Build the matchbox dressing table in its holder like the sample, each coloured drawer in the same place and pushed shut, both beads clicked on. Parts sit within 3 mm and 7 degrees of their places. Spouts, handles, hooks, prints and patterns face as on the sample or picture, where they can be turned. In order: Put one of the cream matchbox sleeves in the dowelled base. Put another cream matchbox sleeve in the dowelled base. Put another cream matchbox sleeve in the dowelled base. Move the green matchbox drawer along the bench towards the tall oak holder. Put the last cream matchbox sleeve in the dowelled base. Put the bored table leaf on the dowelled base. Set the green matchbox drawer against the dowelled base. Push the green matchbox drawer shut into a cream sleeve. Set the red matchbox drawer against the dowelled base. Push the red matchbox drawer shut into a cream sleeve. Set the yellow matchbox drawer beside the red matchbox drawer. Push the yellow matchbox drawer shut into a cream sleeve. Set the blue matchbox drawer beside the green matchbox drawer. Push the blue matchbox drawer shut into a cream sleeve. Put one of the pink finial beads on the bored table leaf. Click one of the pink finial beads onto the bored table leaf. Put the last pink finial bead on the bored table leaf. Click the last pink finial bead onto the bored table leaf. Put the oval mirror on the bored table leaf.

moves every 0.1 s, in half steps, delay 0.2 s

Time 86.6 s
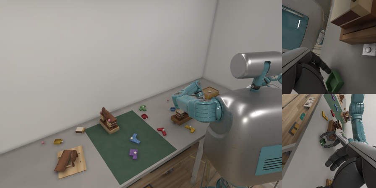C531 R688672532491591541402500481049t515515624i521579625m504579625e765640472 L621708526539592501492502600033t515486624i516420626m506456574e563657495

R496492513496526501500 L477446502500488502500e459466503
R495490515496532501500 L467448502498478502500e443464498
R495490517494536501500 L461454503497470504500e437474491
R495490519494538501500 L459460505495464503500
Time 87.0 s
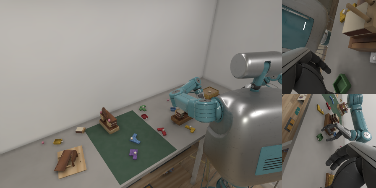C531 R688671534497592539400499494055t515512624i521582625m504582625e765641473 L618699526538593503486502599033t515486624i516420626m506456574e559654495

R496490522493538503500 L456462506495460503500
R496490522495540503500 L454462506495460503500
R496490520495540503500 L457464504495462503500
R495490519495540503500 L459466505495462503500
